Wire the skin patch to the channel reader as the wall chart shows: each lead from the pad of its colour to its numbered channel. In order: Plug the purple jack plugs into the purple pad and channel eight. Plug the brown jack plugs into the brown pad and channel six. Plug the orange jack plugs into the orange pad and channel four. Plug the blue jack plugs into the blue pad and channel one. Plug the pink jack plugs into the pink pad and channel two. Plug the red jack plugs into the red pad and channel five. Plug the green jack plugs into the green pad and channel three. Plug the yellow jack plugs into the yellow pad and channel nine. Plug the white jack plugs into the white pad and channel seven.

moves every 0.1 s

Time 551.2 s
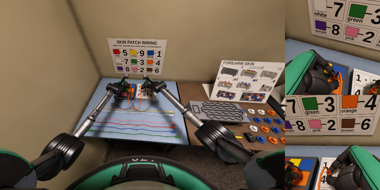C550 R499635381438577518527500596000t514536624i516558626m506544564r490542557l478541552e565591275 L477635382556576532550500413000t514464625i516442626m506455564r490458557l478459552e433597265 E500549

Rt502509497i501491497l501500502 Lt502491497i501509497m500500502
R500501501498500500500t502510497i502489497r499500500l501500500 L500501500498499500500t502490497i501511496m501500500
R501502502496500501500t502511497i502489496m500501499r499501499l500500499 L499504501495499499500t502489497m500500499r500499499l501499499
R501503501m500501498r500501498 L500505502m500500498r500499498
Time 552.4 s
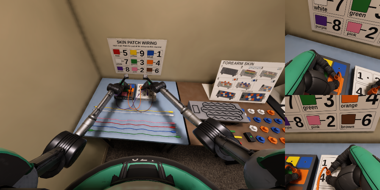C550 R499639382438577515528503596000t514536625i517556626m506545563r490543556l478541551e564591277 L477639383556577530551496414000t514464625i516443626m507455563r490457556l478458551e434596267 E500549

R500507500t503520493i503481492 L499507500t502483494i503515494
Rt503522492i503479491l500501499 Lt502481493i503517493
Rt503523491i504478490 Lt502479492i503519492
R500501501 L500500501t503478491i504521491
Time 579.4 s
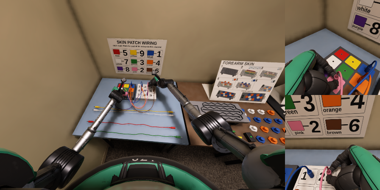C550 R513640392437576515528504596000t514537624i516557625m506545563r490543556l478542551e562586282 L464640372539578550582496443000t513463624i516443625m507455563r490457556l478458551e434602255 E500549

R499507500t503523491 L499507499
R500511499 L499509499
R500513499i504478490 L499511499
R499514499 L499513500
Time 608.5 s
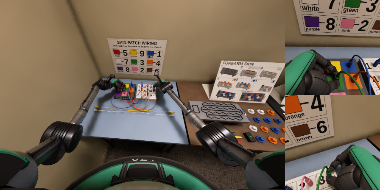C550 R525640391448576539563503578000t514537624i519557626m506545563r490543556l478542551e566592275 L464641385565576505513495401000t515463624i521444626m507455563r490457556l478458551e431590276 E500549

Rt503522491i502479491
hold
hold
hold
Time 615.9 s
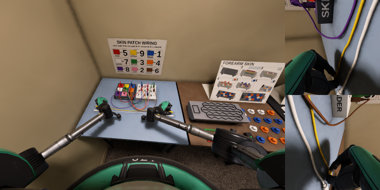C550 R549652337576565496509495599000t514537624i516558626m507544566r490541558l479540553e578593269 L419652347424564509493505400000t514463625i516442626m506456566r490459558l478460553e409594252 E500549

R495473506503502507500t502512496i502486495m500500497l500501498 L510470511503497493500t502488496i502514495m500500497r500499498l500499498
R495465509505504513500t501508498i501490497m500501498r500501499 L515461516505494487500t502492497i501510497
R494461511507506519500t501506498i501492497m500500499r499502500l500501500 L517459519508490481500t502493498i501509498m500500499r499498499l500499500
R493461512509507523500t501507498m500500501 L519460522511487477500m500500501r499499501
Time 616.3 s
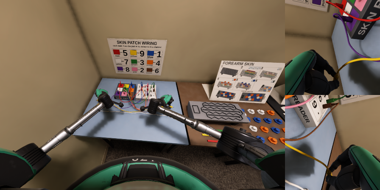C550 R546638341560580498517490598000t514536625i516558626m507545564r490542557l478541552e582590269 L426637354438578508506515401000t514464625i516442626m506455563r490458556l478459551e409593255 E500549

R492464513510507525500l500500501 L519463524512486474500t501492498m500500502r500500502l501500501
R492467514510507525500i501493498m500500502r500500501e512496498 L520466524512486473500i501508497l501500501
R491469516510507525500l501499501 L520470524512487474500
R490471516510507526500 L521474524512487474500
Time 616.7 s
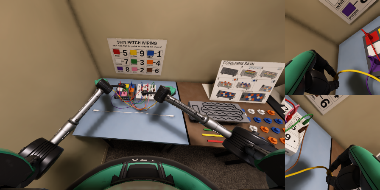C550 R542626346531595505530485594000t514536625i516558626m507545565r490542558l478541552e587589268 L434625363466593512530523407000t514464625i516442626m506455565r490458558l479459553e416594260 E500549

R489475516510507526500 L521476525512486473500
R489478517510508526500 L521479525512486473500t502490497
R488481518510508526500 L521482524513486473500t502489497i501509497e522502511
R488484517510507526500t502509498i502491498 L522486523513486473500t502490497i501508497
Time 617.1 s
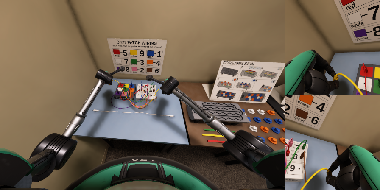C550 R535616355491598519547488587000t514536625i516558626m507545566r490542558l479541553e587591265 L446615375505596528560520422000t514464625i516442626m506455565r490458558l479459553e426596265 E500549

R487488517511507527500i501492498 L522489523513486473500t502489497i502509497r500500499
R487492517511507527500t502509497e496508489 L522492523513486473500t501490497i501508497e515498509
R487501518510508526500e493509488 L526499525512486474500t502489497i501509497m500500499e505493513
R485511519510507524500t502510497i502490497m500500499 L529507527511487477500t502490497i501508498e502490517
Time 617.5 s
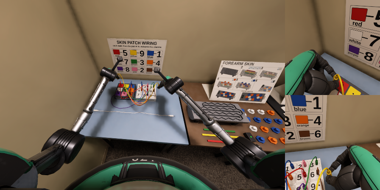C550 R527613363458584535560497580000t514536625i516558626m507545566r490542558l479541553e585594261 L457613387532582548579505439000t513464625i516442626m506455565r490458558l479459553e433595269 E500549

R486529516507505517500t502511496i502489496r500500499l500501499 L529523526507492484500t502489497i501510497e503489518
R489542511503503508500t502513496i502487496m500500498 L524539521t503488496i502511496m500500499r500499499l500500499e505489517
R494544506501501503500t502514495i502487495r500501498 L514544512t503487496i502512496e504491512
R497538502t502516495i502486495m500500498l500500499 L505540504t502485495i502513495m500500499e504497505
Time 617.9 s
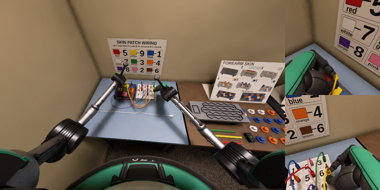C550 R523629368449576540562501578000t514536624i516557626m507545564r490543557l478542552e580598257 L466628394537576553582499443000t514464625i516442626m506455564r490457557l478459552e435590276 E500549

R499528499 L500530500t502484495i502514495m500500499r499499499e504500501
R500518498t502513496i502488496 L500521499500500500500l500499499
R501509499t502509497i501492497 L500510499t503486496i502512496m500500499
Rt502507498i501493498m500500501 Lt502491497i501509497
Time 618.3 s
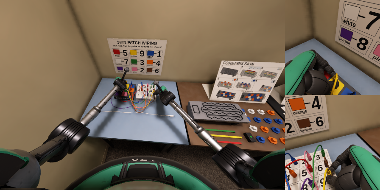C550 R523636367449576540562500578000t514536625i516558626m507545563r490543556l478541551e578599256 L466636394537576553582499443000t513463625i516442626m506455563r490457556l478458551e437591276 E500549

Rt502508498m500500502r500499501l501500501 Lt502492498i501508498m500500501r500501501l501501501
Rr500499502
Rm500500502l501500502 Lm500500502r500501502l501501502
hold
hold
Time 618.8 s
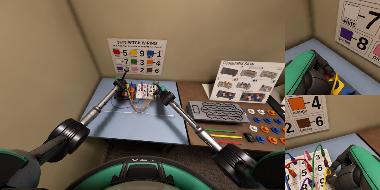C550 R523636367449576540562500578000t514536625i516558626m507545566r490542558l479541553e578599256 L466636394537576553582499443000t513464625i516442626m506455565r490458558l479459553e436591276 E500549

hold
hold
hold
hold
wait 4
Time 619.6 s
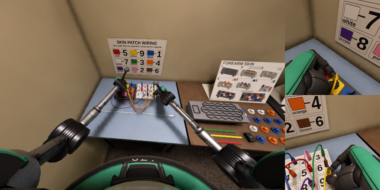C550 R523636367449576540562500578000t514536625i516558626m507545566r490542558l479541553e578599256 L466636394537576553582499443000t513464625i516442626m506455565r490458558l479459553e436591276 E500549

hold
hold
hold
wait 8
Rt502511496i502489496m500500499 L500501500499500500500t503488496i502512496
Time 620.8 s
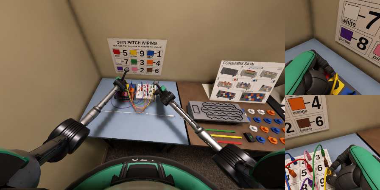C550 R523636367449576540562500578000t514536625i516558626m507545566r490542558l479541553e578599256 L466636394537576553582499443000t513464625i516442626m506455565r490458558l479459553e436591276 E500549

R500501501499500500500t502512496i502488496r500500498l500500499 L500502501498500500500t503487496m500500499r500499499l500500499
R500501502498500501500m500500498r500501498l500500498 L500502502496500500500r500499498
R500501502498500501500 L499501502495499500500m500500498l500499498
R500501501498501501500m500500498 L499500502495499500500
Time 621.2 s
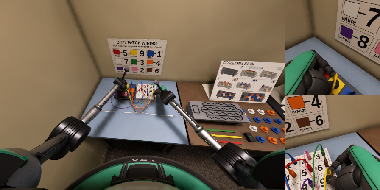C550 R523636368449577539562502578000t514536624i516558626m507545564r490543557l478541551e578599257 L466636395537579549582497444000t514464625i516442626m507455564r490457557l478459552e438589278 E500549

Rr500500499 L500501501497500500500r500500499
R500501500499500501500
R500502500 L500503500499500500500
R500503500 L500504500
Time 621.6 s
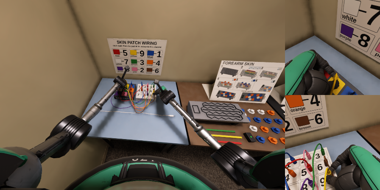C550 R523637368448577538563504578000t514536624i516558626m507545563r490543556l478541551e578599257 L466637395537580547583495444000t514464625i516442626m507455563r490457556l478458551e438589279 E500549

R500504500 L500504500
R500504500 L500505500
R500504500 L500505500
R500504500 L500505500
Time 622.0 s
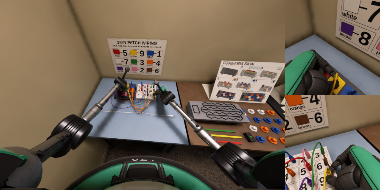C550 R523638368448577538563504578000t514536624i516558626m507545563r490543556l478541551e577599257 L466639395536581547583495444000t514464625i516442626m507455563r490457556l478458551e439588280 E500549

R500504500 L499506500t502485495i502514495
R500505500t502515495i502487495 L499507500t503483494i503516494
R500506501i503484494 L499507500t502480493i503518493
R500506501t502518494i503482493 L500506500t503479492i504520492
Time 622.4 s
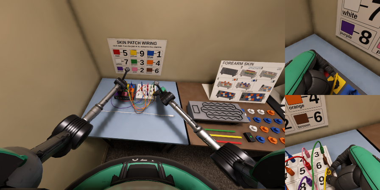C550 R523639368448577538563504578000t514536624i516557626m507545563r490543556l478541551e577599257 L466640395537580547583495444000t514463625i516443626m507456563r490457556l478458551e439589280 E500549

Rt503520493i504480492 L499505500t503477491i504522491
Rt503522492i504478491 Lt503476491i502523490
Rt503523491i501477490
Rt503522491i497478490
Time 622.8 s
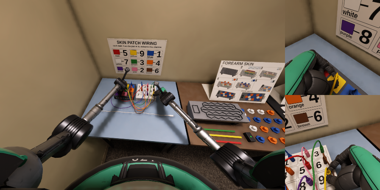C550 R523640368448576538563504578000t513537624i516557626m507545563r490543556l478541551e577599258 L466640395537580547583495444000t513462625i518443626m506456563r490457556l478458551e439589280 E500549

Ri504477490
L499504501t504476490i502524489
R500504500t504523490i504476489 L499505501i502525489
R500505500 L499506501
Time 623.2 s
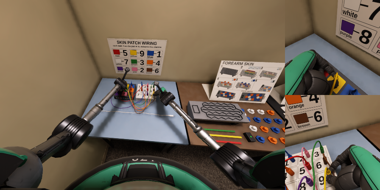C550 R523640368448576538563504578000t513537624i517557626m507545563r490543556l478541551e577599257 L466640395537580547583495444000t513462625i516443626m507456563r490457556l478458551e439589280 E500549

R500507500 L499508500
R500509500t504523491 L499510500
R500510500 L499512500
R500511501 L499513500
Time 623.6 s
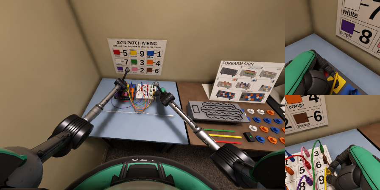C550 R523641369448576538563504578000t514538624i518557626m507545563r490543556l478541551e577599258 L466641396537580547583495444000t513462625i516443626m507456563r490457556l478458551e440589281 E500549

R500511501 L499513500
R500510501
hold
L499511500
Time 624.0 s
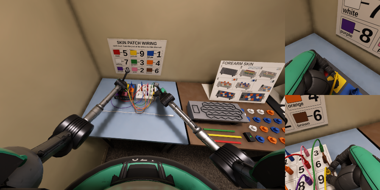C550 R523641369447576538563504578000t514537624i518557626m507545563r490543556l478541551e576599258 L466642396537580548583496444000t514462625i516443626m507455563r490457556l478458551e440589281 E500549

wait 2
R500506500t504522491 L499507500i505524489
R500502500t503514495i501484493m500499503r500499502l500499501 L499504500t503485494i503515493m500500502r500501502l501501502
R499500501t502501499i499497498m499500507r500499504l500499503 L499501500t502499498i501502498m500501507r500501504l501501503
R500499500t501494500i498505499m499499510r500499506l500499505 L499499499t501506500i499495500r500502509l501502507
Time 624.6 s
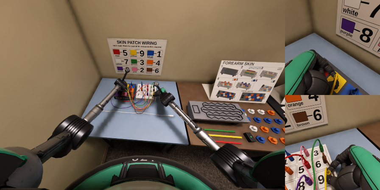C550 R523641368448577538563504578000t514536624i518558626m506544568r490542559l478540553e577599256 L466641394536581547583495444000t514464624i516442625m507456567r490458559l479459553e440589279 E500549

R501498499t501494500i497507499r500499504l500499504 L498498498t502507500i499494500m500501508l501502506
R502496497t502494500i498506500m500500502 L497496497t501506501m500500506l500501504
R503492497t501497500i498505500m500500502r500500502l500500502 L494490495t500503500i499496500m499499506r500500502l500500502
R505487496500500499500i498503500r500500502 L492481492i499497500
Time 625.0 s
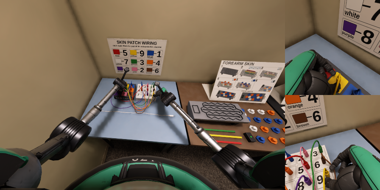C550 R525639367448577538563504578009t515530624i515564625m506544573r490541563l478540557e578599256 L464638393536581547583495444009t515470625i515436625m506457575r490460566l479461559e438590278 E500549

R507479493499499497500t500501500i499501500l501500502e514495499 L486472484501501500500t500499500i499498500e473507484
R510474489498498494500i500499500r500500502e518493500 L480467476504502501500m501500500e464508476
R509474487496496489500e516492505 L477474472512507506500i500501500m500500499
R509478487494495483500l500500501e512491510 L478483473521512511500
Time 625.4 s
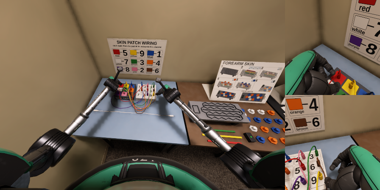C550 R529629362457584533560500580008t516531624i515564625m506544574r490541565l479539559e584597256 L456627383535577554579507439009t515469625i515436626m506456575r490459566l479461559e424593268 E500549

R508483487493494480500r500499501 L481491475525513515500
R508486487492493480500 L483494476526512518500i500501500
R508490486492493480500 L483498475524510522500
R509492485492494479500 L482500472521507526500
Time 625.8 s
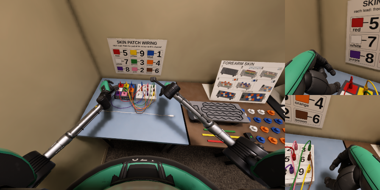C550 R534624356481596520551492585008t515531624i515564625m506543574r490540566l478539559e587593260 L448624374524563573561549438008t515469625i515437626m506456575r490459566l479461559e413596250 E500549

R509495483492494479500 L481502470516503529500e489501470
R509497483492494480500 L480504470510499530500
R509500483493494480500 L480505472502496531500
R508503483493493480500 L481506474495494532500
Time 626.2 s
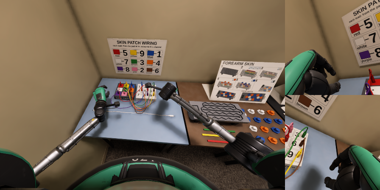C550 R538624348509599510540487591008t515531624i515564625m506543574r490540566l478539559e588591264 L438625362495561579533576444008t515469625i515437626m506456575r490459566l479461559e408596239 E500549

R508505483492494480500 L483507477488493531500
R508507483492494480500 L484508480484493528500
R507509483492494480500e499496507 L486509483480493526500e493496500
R507511484493494479500e499496507 L488509485477494525500
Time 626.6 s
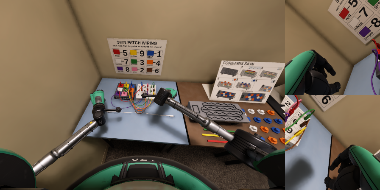C550 R543627341537593502528487595008t515531624i515564625m506543574r490540566l478539559e588590266 L430629353462569561510569428008t515469625i515437626m506456575r490459566l479461559e405594236 E500549

R506513485493494479500 L490508488475495523500
R505514486492494480500 L490509489473497522500
R505517486492494480500 L491509490472498521500
R505518486493494481500 L491510490472499519500
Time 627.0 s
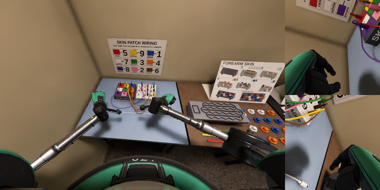C550 R546633334563578497516490598008t515531624i515564625m506543574r490540566l478539559e586590268 L425633347437571531496537407008t515469625i515437626m506456575r490459566l479461559e404593240 E500549

R505521487493494482500 L491512490472499517500
R504524488494495484500 L489516488474500515500
R504525490497497490500 L488522487483500510500
R503524492 L487527487492500505500
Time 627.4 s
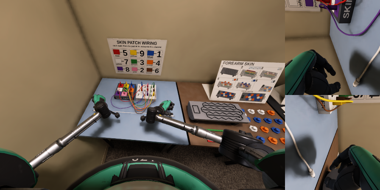C550 R549642330577564497509494599008t515531624i515564625m506543574r490540566l478539559e583591267 L420641341424565510492507401008t515469625i515437626m506456575r490459566l479461559e405593244 E500549

R502518495 L491524490497500501500
R501512498499500500500 L496517494e499500498
R501506500 L499509498e499499501
R500502500
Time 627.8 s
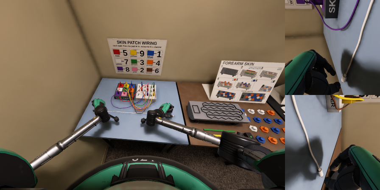C550 R549647329577564496509495600008t515531624i515564625m506543574r490540566l478539559e582593266 L418647339424565509492505400008t515469625i515437626m506456575r490459566l479461559e405593243 E500549

hold
hold
L505491500
L510481500500499499500
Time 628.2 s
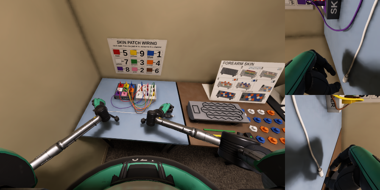C550 R549647329577564496509495600008t515531624i515564625m506543574r490540566l478539559e582593266 L419645339424565509492505400008t515469625i515437626m506456575r490459566l479461559e405593244 E500549

L518472504502493495500
L524468507505486491500
L529470510508480486500
L530475512510475483500
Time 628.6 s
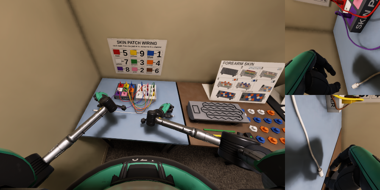C550 R549647329577564496509495600008t515531624i515564625m506543574r490540566l478539559e582593266 L430633342435576500516513402008t515469625i515437626m506456575r490459566l479461559e413597248 E500549

L531481514510473481500
R500500500 L532485515510473481500
L532490516510473481500
L532494516510473481500
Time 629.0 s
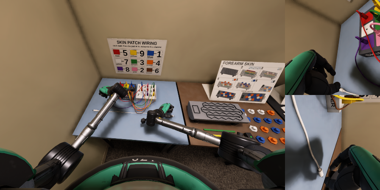C550 R549647329577564496509495600008t515531624i515564625m506543574r490540566l478539559e582593266 L444628348461592491557516419008t515469625i515437626m506456575r490459566l479461559e433600258 E500549

L533498516511473481500
L532502516511473481500e538493520
L530507515510474482500e532491518
L528512514509477484500e521490517
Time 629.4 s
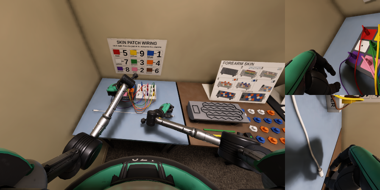C550 R549647329577564496509495600008t515531624i515564625m506543574r490540566l478539559e582593266 L458630355490599495586506449008t515469625i515437626m506456575r490459566l479461559e449598266 E500549

L524518512506483488500e509490516
L520523510504490492500e501491515
L512522507502495496500e497494511
L505517503e497497506
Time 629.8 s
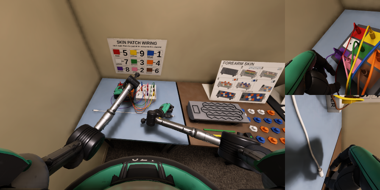C550 R549647329577564496508495600008t515531624i515564625m506543574r490540566l478539559e582593266 L466639359500600500592500462008t515469625i515437626m506456575r490459566l479461559e451594272 E500549

L501509501
hold
hold
hold
L499510500
